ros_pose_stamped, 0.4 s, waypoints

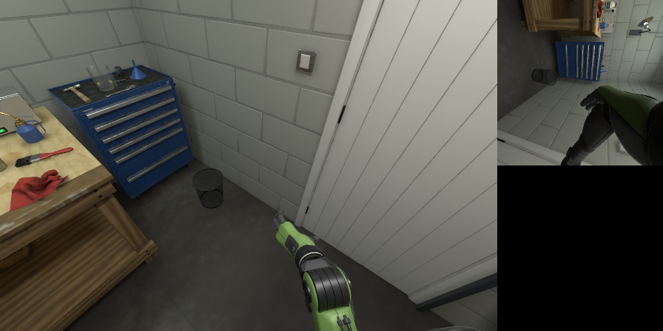R 404 -200 90, 62 -56 -55, 67 74 0, 96, tips 15 -12 123, 21 106 124, 4 106 125, -13 107 122. Base. Camera 131 -12 638, 72 -11 -69, -15 -99 0
pose: {position: {x: 0.4037, y: -0.1997, z: 0.0899}, orientation: {x: 0.317, y: 0.821, z: -0.170, w: 0.443}}
gripper: {position: 0.0960}
thumb: {thumb_x: 0.0150, thumb_y: -0.0121, thumb_z: 0.1231}
index: {index_x: 0.0211, index_y: 0.1057, index_z: 0.1242}
middle: {middle_x: 0.0039, middle_y: 0.1063, middle_z: 0.1253}
ring: {ring_x: -0.0125, ring_y: 0.1067, ring_z: 0.1216}
base: {forward: 0.0000, left: 0.0000, turn_left: 0.000}

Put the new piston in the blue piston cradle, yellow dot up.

pose: {position: {x: 0.4043, y: -0.2003, z: 0.0897}, orientation: {x: 0.316, y: 0.822, z: -0.170, w: 0.443}}
thumb: {thumb_x: 0.0149, thumb_y: -0.0120, thumb_z: 0.1231}
base: {forward: 0.0236, left: -0.0018, turn_left: -0.158}
